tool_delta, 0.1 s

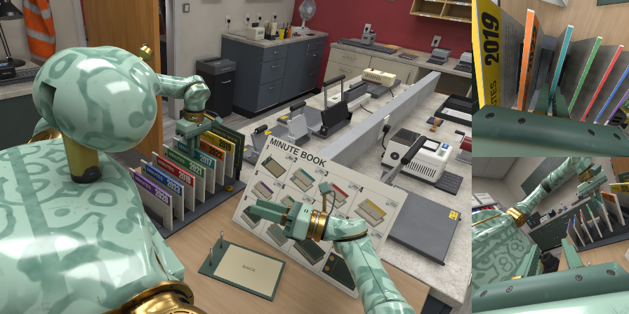R 93 480 591, -93 0 37, 35 33 88, 44. L -95 540 924, 0 100 0, -65 -1 -76, 9. Base. Camera 715, 4 51 86, 100 -8 0

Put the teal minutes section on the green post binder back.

L500500500500500500491 B500500500
